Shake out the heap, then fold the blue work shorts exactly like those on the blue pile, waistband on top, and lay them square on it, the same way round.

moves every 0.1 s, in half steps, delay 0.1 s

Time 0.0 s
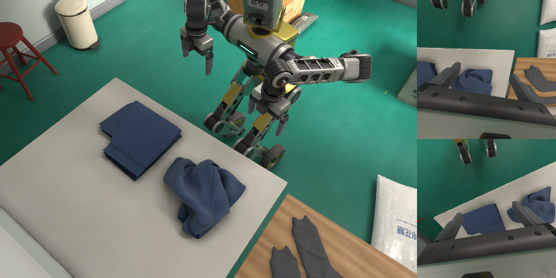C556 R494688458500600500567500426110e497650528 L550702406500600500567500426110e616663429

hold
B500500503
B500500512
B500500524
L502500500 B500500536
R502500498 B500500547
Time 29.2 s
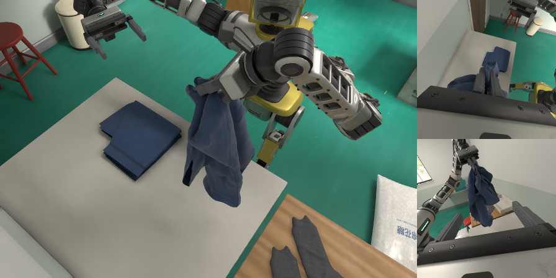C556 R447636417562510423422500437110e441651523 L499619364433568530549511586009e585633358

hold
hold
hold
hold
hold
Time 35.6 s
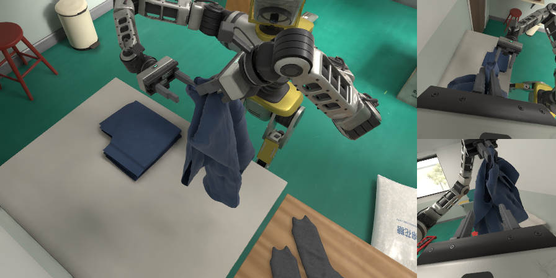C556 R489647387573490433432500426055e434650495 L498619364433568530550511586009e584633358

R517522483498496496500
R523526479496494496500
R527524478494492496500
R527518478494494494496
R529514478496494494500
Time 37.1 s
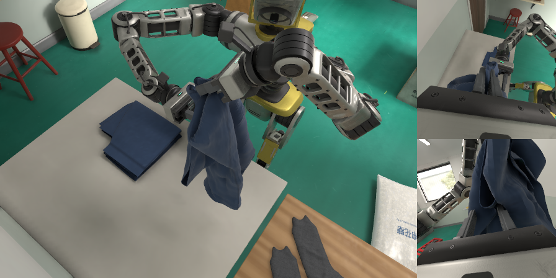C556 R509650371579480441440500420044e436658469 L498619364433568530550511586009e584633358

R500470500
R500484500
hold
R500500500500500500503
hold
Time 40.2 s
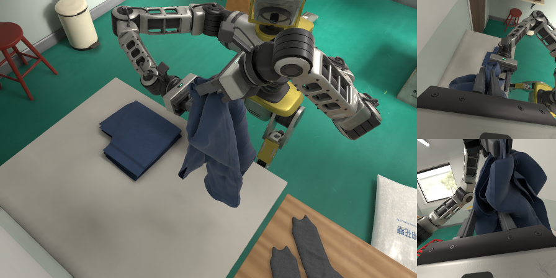C556 R509644371579480441440500420047e436654469 L498619364433568530550511586009e584633358

R500500500
hold
hold
hold
R500496498
R500492494
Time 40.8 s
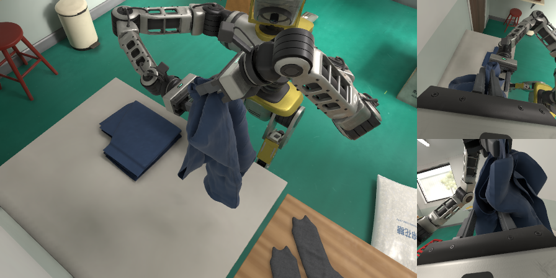C556 R509644371578480441440500420047e436654469 L498619364433568530550511586009e584633358

R500490494e504484494
R500490496e504484496
R500488496500500500497e502490498
R500490494
hold
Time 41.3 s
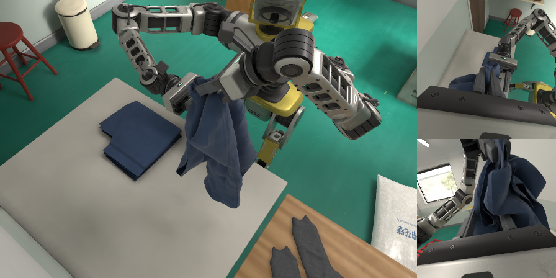C556 R509641370579481441440500420046e437652468 L499618364433568530550511586009e584633358

hold
hold
hold
hold
R500498500500500500503
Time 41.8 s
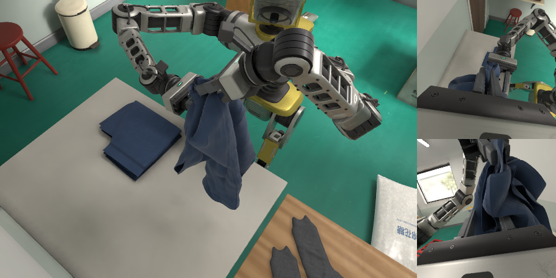C556 R509640369579481441440500420044e437651468 L498619364433568530550511586009e584633358

hold
hold
hold
hold
hold
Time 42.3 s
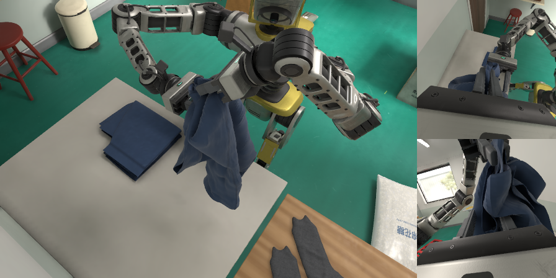C556 R509640369579481441440500420047e437651468 L498619364433568530550511586009e584633358

hold
hold
hold
hold
hold
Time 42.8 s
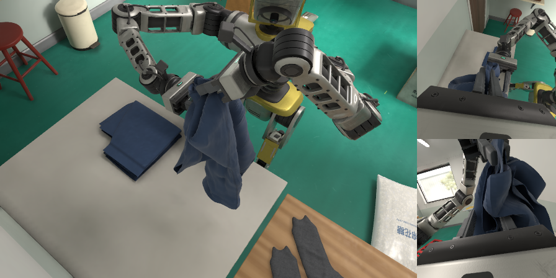C556 R509640369579481441440500420047e437651468 L498618364433568530550511586009e584633358

hold
hold
hold
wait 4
R500500500500500500484
hold
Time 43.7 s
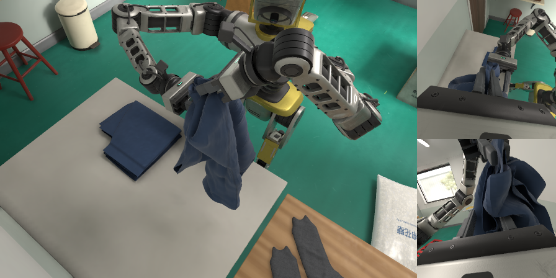C556 R509640369579481441440500420047e437651468 L498618364433568530550511586009e584633358

hold
hold
R500500502500500500490
R500500502500500500490
R500500500500500500494
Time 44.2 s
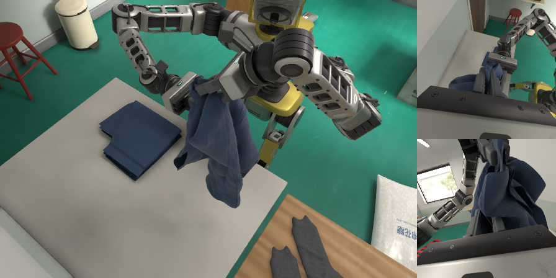C556 R509640370578481441440500420021e437651468 L498619364433568530550511586009e584633358

hold
R502500500500500500494
hold
hold
hold
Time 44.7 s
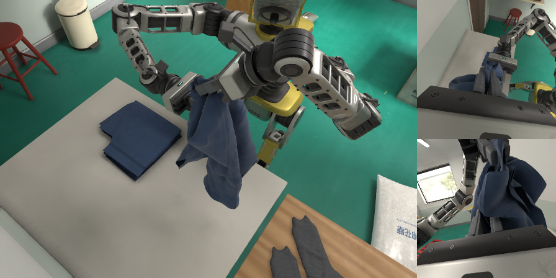C556 R509640369578481441440500420015e437651468 L498619364433568530550511586009e584633358

R500500500500498500492
R500500500500498500492
R500500500500500500495
hold
hold
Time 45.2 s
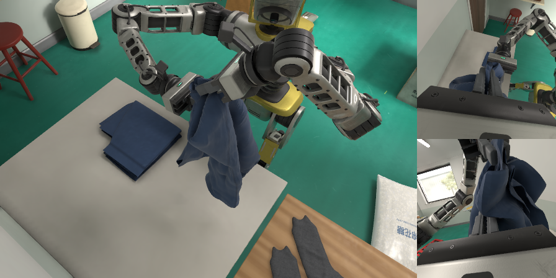C556 R509640369579481442441500420005e437651468 L498619364433568530550511586009e584633358

hold
hold
hold
hold
hold
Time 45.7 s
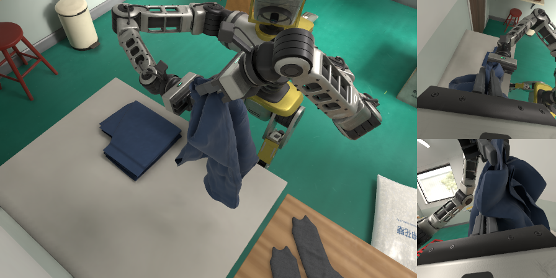C556 R509640369579481442440500420004e437651468 L498619364433568530550511586009e584633358

hold
hold
hold
hold
hold
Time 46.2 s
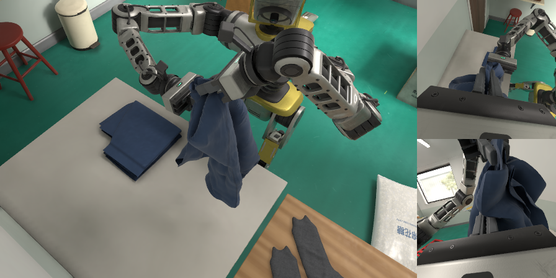C556 R509640369579481442440500420004e437651468 L498619364433568530550511586009e584633358

hold
hold
hold
hold
hold
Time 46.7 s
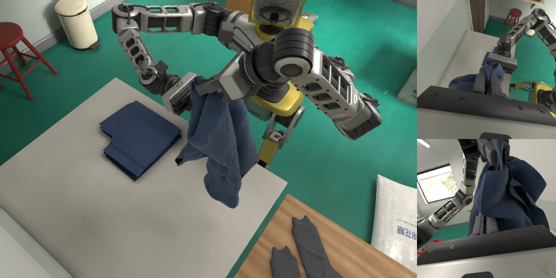C556 R509640369579481442440500420004e437651468 L498619364433568530550511586009e584633358

hold
hold
hold
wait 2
L500500500500500500519
hold
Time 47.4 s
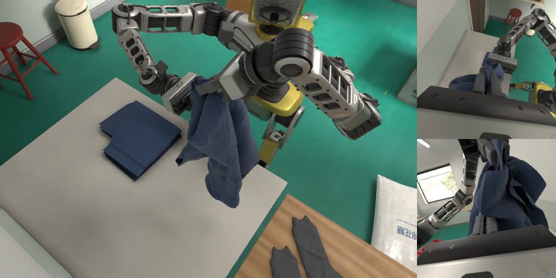C556 R509640369579481442440500420004e437651468 L498619364433568530550511586009e584633358

hold
R500498500
R500496502498500500500 L500502502500500500527
hold
hold
